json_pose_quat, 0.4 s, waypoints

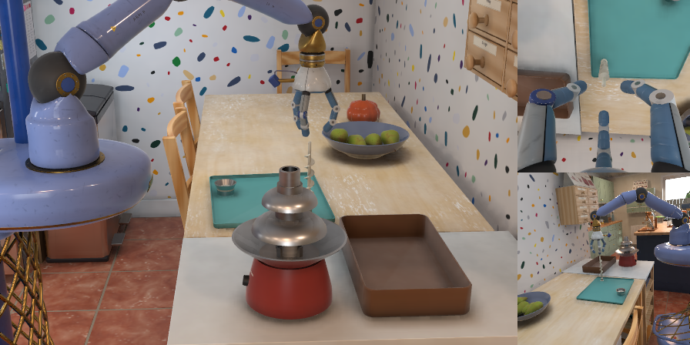R 593 244 235, 0 -1 -100, 42 91 -1, 57, tips 0 -37 147, 31 18 147, -32 19 146. Base. Camera 420 -1446 717, 3 94 -33, 100 -3 -1
{"arm": {"position": [0.593, 0.244, 0.235], "rotation": [0.000, -0.217, -0.976, 0.003], "gripper": 0.057, "thumb": [0.000, -0.037, 0.147], "index": [0.031, 0.018, 0.147], "middle": [-0.032, 0.019, 0.146]}, "base": [0.000, 0.000, 0.000]}

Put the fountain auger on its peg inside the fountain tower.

{"arm": {"position": [0.593, 0.244, 0.231], "rotation": [0.000, -0.217, -0.976, 0.002], "gripper": 0.055, "thumb": [0.000, -0.034, 0.147], "index": [0.029, 0.017, 0.147], "middle": [-0.030, 0.018, 0.146]}}
